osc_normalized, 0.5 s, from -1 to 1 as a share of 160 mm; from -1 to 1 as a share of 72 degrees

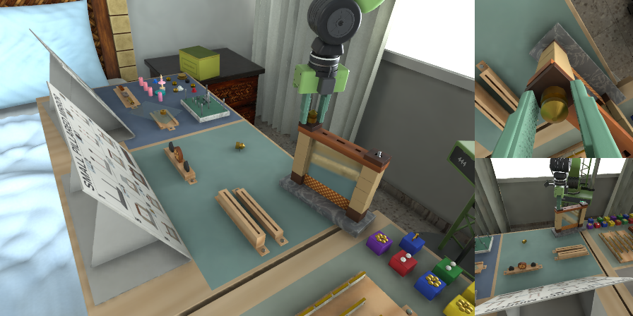R 727 20 211, 0 0 -100, -99 -16 0, 34. Base. Camera 957 686 585, -6 -80 -59, -100 4 4

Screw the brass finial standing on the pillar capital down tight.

[0.000, 0.000, 0.000, 0.000, 0.000, 0.000, 0.62, 0.000, 0.000, 0.000]
